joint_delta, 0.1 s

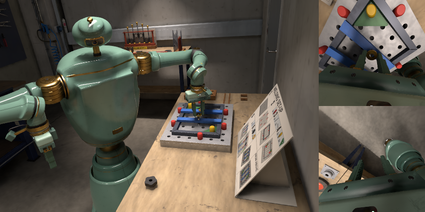R joints 88 84 -66 131 -126 122 96, 365 -359 172, 1 0 -100, -100 1 -1, 50. L joints 92 74 -83 125 122 -109 62, 406 331 108, 0 0 -100, -39 -92 0, 30. Torso joints 258. Base. Camera 1194 -438 674, -75 51 -42, 60 79 -10

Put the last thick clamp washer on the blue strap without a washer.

L491499499500487510495491 B500500500
